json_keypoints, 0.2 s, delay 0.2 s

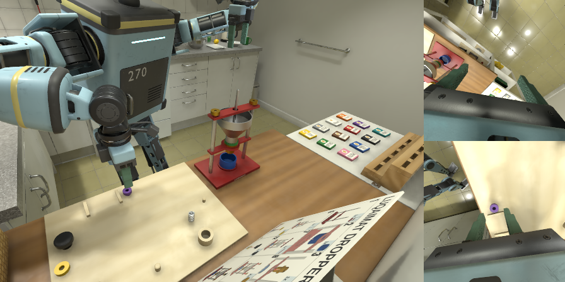R 348 -372 76, 0 0 -100, 89 -46 0, 41. L 389 190 349, 0 0 -100, 0 100 0, 110. Base. Camera 730 -638 488, -37 74 -56, 87 49 6
{"right": {"points": [348.5, -372.2, 195.8, 321.1, -357.7, 75.9, 375.7, -385.9, 75.8]}, "left": {"points": [389.3, 190.3, 469.2, 389.2, 255.1, 349.2, 389.5, 125.1, 349.3]}, "base": [0.0, 0.0, 0.000]}

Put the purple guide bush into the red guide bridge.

{"right": {"points": [346.8, -372.9, 184.6, 318.8, -359.8, 64.7, 374.7, -385.1, 64.6]}, "left": {"points": [389.2, 190.2, 469.4, 389.2, 255.2, 349.4, 389.5, 125.2, 349.5]}}
